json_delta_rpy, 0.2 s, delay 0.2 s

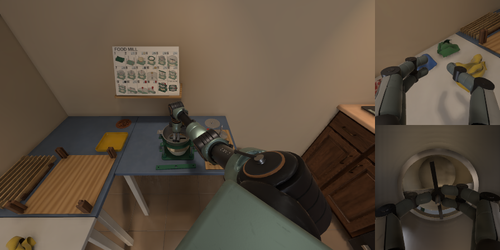R 586 -506 115, 0 0 -100, -59 81 0, 14, tips 0 -18 130, 12 14 130, -12 14 130. L 507 367 244, 84 43 -34, 29 -87 -39, 32, tips 0 25 145, 12 -24 147, -12 -24 147. Base. Head -48 40. Camera 110 -64 776, 51 -57 -64, -75 -66 0

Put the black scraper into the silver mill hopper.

{"right": {"position": {"x": 0.5, "y": 0.6, "z": -2.6}, "grip": 0.09, "index": {"index_x": 0.0, "index_y": 1.6, "index_z": 1.2}, "middle": {"middle_x": 0.0, "middle_y": 1.5, "middle_z": 1.2}}}
